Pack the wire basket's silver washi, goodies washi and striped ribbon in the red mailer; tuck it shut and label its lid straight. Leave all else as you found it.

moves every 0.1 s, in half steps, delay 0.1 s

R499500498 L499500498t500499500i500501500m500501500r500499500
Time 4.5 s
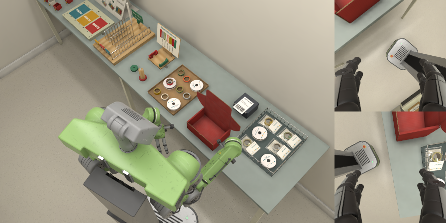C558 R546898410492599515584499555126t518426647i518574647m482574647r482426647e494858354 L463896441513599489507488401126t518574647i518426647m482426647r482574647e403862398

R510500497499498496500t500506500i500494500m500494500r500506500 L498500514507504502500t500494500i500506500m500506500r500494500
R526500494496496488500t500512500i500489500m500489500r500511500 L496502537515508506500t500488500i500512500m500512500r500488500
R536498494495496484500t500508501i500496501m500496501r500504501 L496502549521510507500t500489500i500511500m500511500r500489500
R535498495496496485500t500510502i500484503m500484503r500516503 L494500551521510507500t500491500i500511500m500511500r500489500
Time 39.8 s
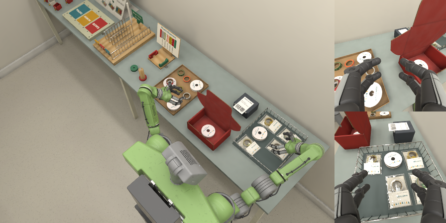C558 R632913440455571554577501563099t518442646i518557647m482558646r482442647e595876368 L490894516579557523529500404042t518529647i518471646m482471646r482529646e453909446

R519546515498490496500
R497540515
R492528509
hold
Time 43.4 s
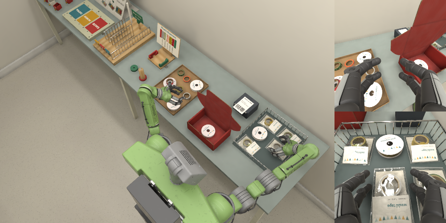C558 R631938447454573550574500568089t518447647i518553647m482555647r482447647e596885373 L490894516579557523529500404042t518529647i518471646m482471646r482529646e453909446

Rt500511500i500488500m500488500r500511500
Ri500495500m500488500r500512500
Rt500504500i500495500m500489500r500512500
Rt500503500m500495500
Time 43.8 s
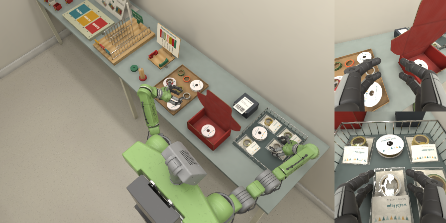C558 R631938447454573550574500568067t518459647i518542647m482547646r482450647e596885373 L490894516579557523529500404042t518529647i518471646m482471646r482529646e453909446

Rm500495500
Rm500495500r500505500
Rr500505500
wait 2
Rm500495500
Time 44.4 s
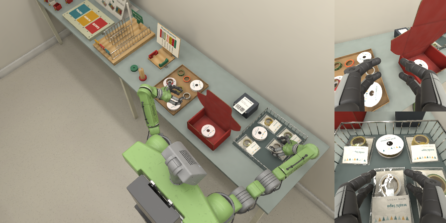C558 R631938447454573550574500568061t518461647i518539647m482546646r482451646e595885373 L490894516579557523529500404042t518529647i518471646m482471646r482529646e453909446

Rm500499500
Rt500503499i500495499m500494500
Rt500507499i500489499m500489500r500512500
Rt500510499i500485498m500483499r500517500
Rt500509499i500488498m500482499r500518499
Rt500493501i500509501m500494500r500510500
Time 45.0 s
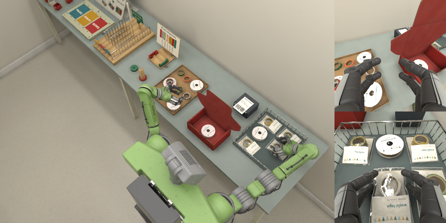C558 R631938447454573550574500568041t518470645i518527645m482541646r482454646e595885373 L490894516579557523529500404042t518529647i518471646m482471646r482529646e453909446

R498500496m500497500r500510500
R498490496r500510500
R498476496m500495500r500511500e497500498
R498460496r500511500e498494499
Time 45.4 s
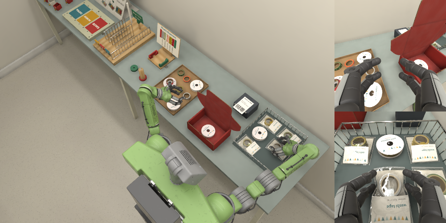C558 R631937447454573550574500568059t518462647i518537647m482542647r482458647e595885373 L490894516579557523529500404042t518529647i518471646m482471646r482529646e453909446

R499446494500500500500m500493500e502482501
R501434491m500492500r500509499
R505430489m500491500r500509499
R508434486m500491500
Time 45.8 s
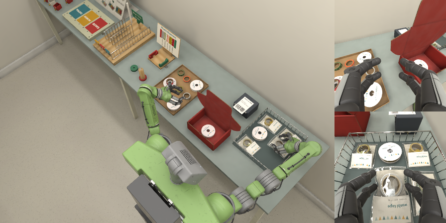C558 R632925446454573550574500567061t518461647i518538646m482542647r482461647e595880373 L490894516579557523529500404042t518529647i518471646m482471646r482529646e453909446

R506446487m500491499
R505458489m500491499
R503472492m500490499
hold
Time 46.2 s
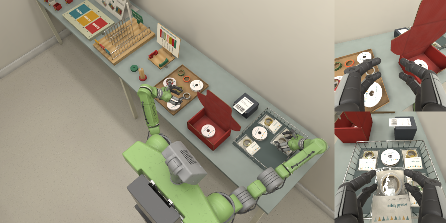C558 R634914444454573550574500567061t518461647i518538646m482540647r482461647e597874372 L490894516579557523529500404042t518529647i518471646m482471646r482529646e453909446

Rr500509498
Rm500491499
hold
R498498496
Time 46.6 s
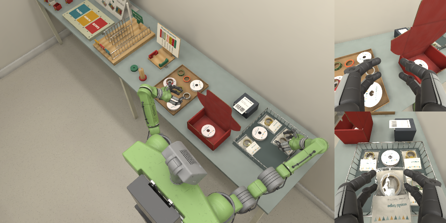C558 R634913444454573550574500568061t518461647i518538646m482539647r482462646e597874372 L490894516579557523529500404042t518529647i518471646m482471646r482529646e453909446

Rr500507499
hold
hold
Rr500506499
hold
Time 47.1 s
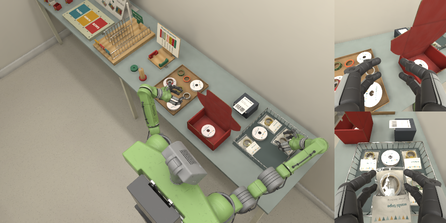C558 R634913444454573550574500568061t518461647i518538646m482539647r482462646e597873372 L490894516579557523529500404042t518529647i518471646m482471646r482529646e453909446

Rr500506500
hold
hold
hold
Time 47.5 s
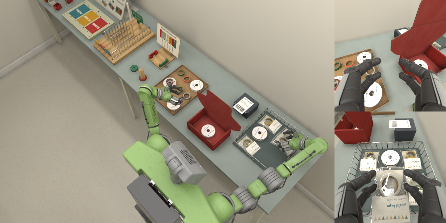C558 R634913444454573550574500568061t518461647i518538646m482538647r482461647e597873372 L490894516579557523529500404042t518529647i518471646m482471646r482529646e453909446

hold
Rr500508499
hold
hold
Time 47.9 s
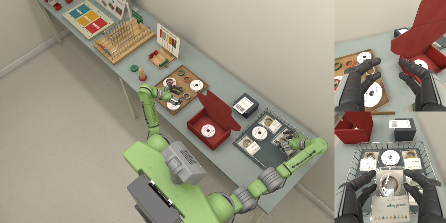C558 R634913444454573550574500568061t518461647i518538646m482538647r482461647e597873372 L490894516579557523529500404042t518529647i518471646m482471646r482529646e453909446

hold
hold
Rm500493499
hold
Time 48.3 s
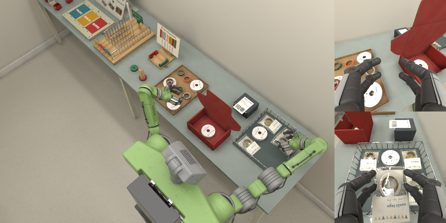C558 R634913444454573550574500568061t518461647i518538646m482538647r482461647e597873372 L490894516579557523529500404042t518529647i518471646m482471646r482529646e453909446

Rr500508499
hold
hold
hold
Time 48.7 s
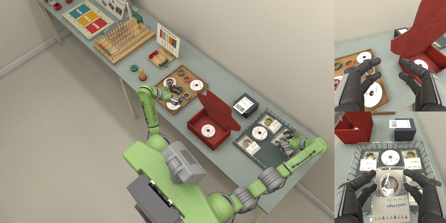C558 R634913444454573550574500568061t518461647i518538646m482538647r482461647e597873372 L490894516579557523529500404042t518529647i518471646m482471646r482529646e453909446

hold
Rm500494499
hold
Rr500508499
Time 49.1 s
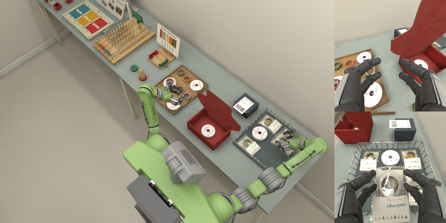C558 R634913444454573550574500568061t518461647i518538646m482538646r482461647e597873372 L490894516579557523529500404042t518529647i518471646m482471646r482529646e453909446

hold
hold
hold
hold
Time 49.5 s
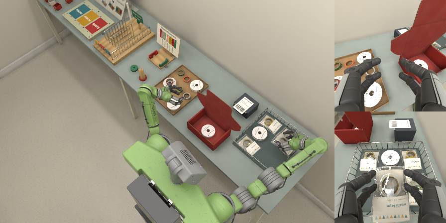C558 R634913444454573550574500568061t518461647i518538646m482538646r482462646e597873372 L490894516579557523529500404042t518529647i518471646m482471646r482529646e453909446

hold
hold
hold
hold
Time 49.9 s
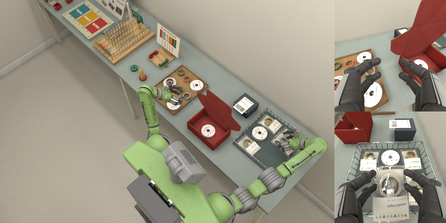C558 R634913444454573550574500568061t518461647i518538646m482538646r482462646e597873372 L490894516579557523529500404042t518529647i518471646m482471646r482529646e453909446

hold
Rr500508500
hold
hold
